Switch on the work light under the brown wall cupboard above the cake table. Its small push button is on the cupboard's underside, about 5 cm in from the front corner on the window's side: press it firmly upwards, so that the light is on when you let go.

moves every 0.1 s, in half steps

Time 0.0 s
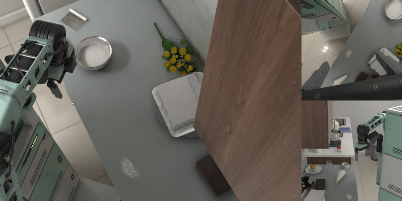C564 R426770404500600500530500595110e402702323

R500500500500500500460
R524512501504492496460
R561532503512482487460
R584542502518474481500
R591544501519472480500
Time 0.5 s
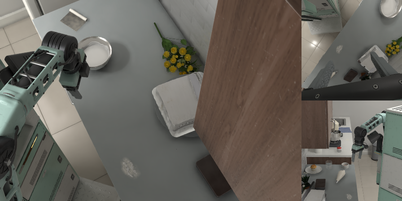C564 R439777405509599510515489598072e403702322

R589544499519472480460
R588544498519474480460
R586542497519474477460
R585538495519474477470
R582536492518476476500
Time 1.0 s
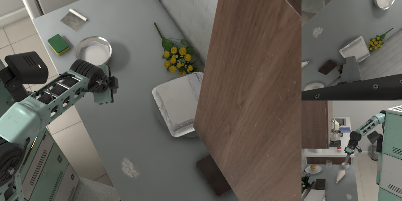C564 R463789403523592531486472595000e407702319

R582534490518478473500
R575532488516478471500
R575528486513480469500
R572524483512484467500
R569522480511486466500
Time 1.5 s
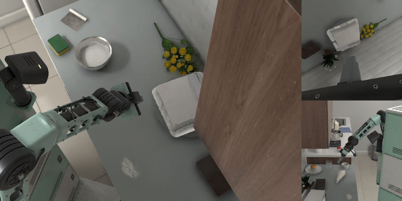C564 R484797399540578548461468586000e413703319

R566520477512486464500
R563516475512488464500
R560512472512490464500
R557510472513488466500
R556508468518488467500
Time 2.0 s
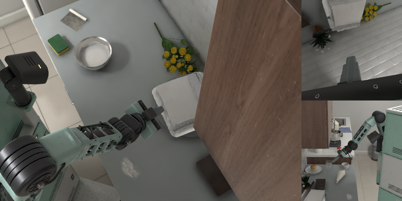C564 R501801392556556561441475577000e425706316

R553506468519488468500
R549504466521488470500
R546502464523490470500
R544500462525490471500
R543500461525490471500
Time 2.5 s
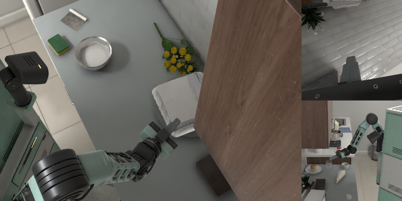C564 R514802382561525575427479565000e442713311

R542498459525492471500
R539498460526494470500
R536496460526494470500
R536496460526496470500
R534496458526498470500
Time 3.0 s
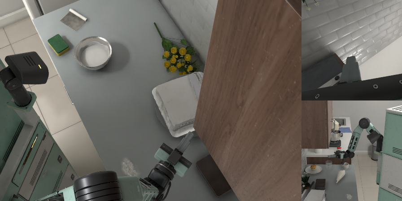C564 R525802370559490580419486557000e461728304

R533496460526498473500
R530494460526500473500
R527494460526502470500
R526494461526502470500
R523494464526504473500e540570472
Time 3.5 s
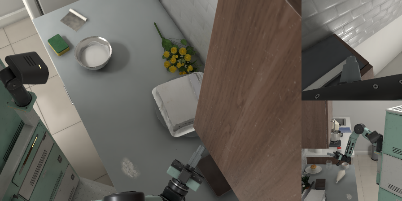C564 R532801360552459575417494555000e475746298

R520492467526506473500e536574457
R520490464528506471500e533580443
R512492473521504478500e523562456
R504496487
hold
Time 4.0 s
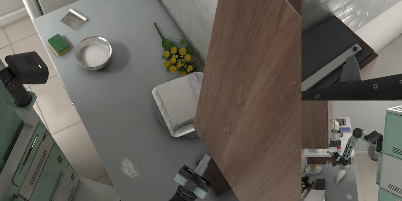C564 R537800352544436563418500558000e482762287

R497498503500500500500
hold
R505494515e501508496
R515486539e504514496
R522480555e504510510
R524476559500500500500
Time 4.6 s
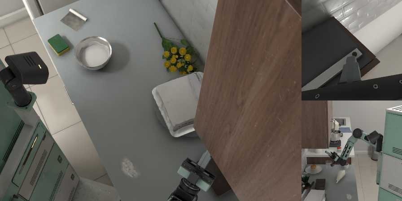C564 R540797359544436562418500558000e483764288

R520472549
R514470538
R506470520
R500474508
R497476503
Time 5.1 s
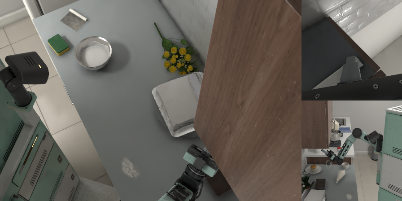C564 R544790367544436562418500558000e482761292

R497478500
R497484500
hold
hold
R499506501
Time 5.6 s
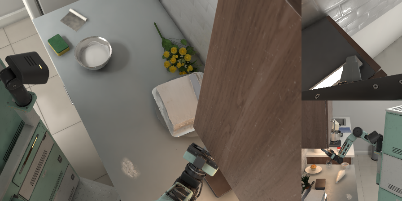C564 R544788367545437563418500558000e481758292

R496526499503500497540
R488548486499500501540
R477558472493500504540
R466554457489500509540
R459548444488500510540
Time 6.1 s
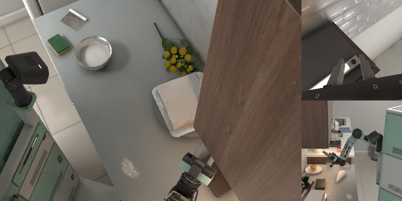C564 R539800362547440565418500558040e482763289

R455538437486500509540
R453532439485500510540
R461524449487500507530
R468516461490500504500
R483506481
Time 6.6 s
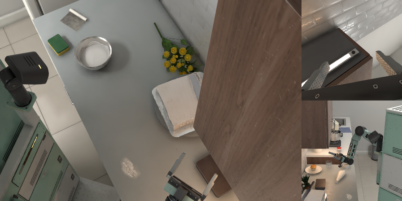C564 R529808347551452571419500558110e479757280

hold
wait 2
R497498500
hold
hold
R496496502
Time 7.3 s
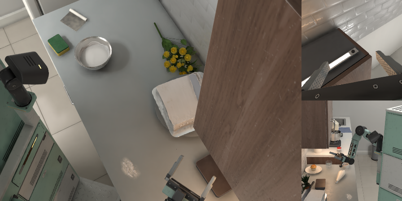C564 R528809346551453572419500558110e479757279

hold
hold
hold
hold
hold
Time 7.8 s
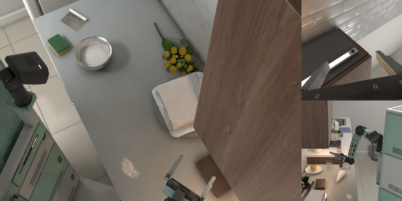C564 R528808346551453572419500558110e479757279

hold
hold
hold
hold
hold
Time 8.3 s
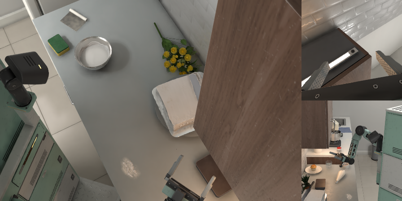C564 R528808346551453572419500558110e479757279

done
